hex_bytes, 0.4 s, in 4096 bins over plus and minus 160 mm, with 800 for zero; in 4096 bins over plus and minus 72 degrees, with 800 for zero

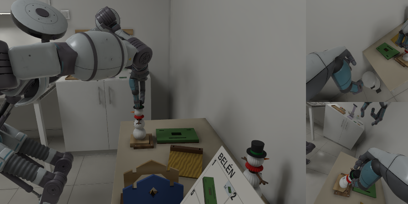R -65 324 928, 1 100 -1, 9 1 100, 37, tips 22 29 153, 34 86 155, 9 87 154. L -124 200 1230, 0 100 1, -100 0 -1, 41, tips 22 -16 147, 22 -101 148, 9 -54 93. Base. Camera 522, 0 33 94, 100 1 0

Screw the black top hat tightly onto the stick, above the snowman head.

7FC8117F78067FC331B13800800800800800800800800800800800800800800800A74800800800800800800800800800800800800
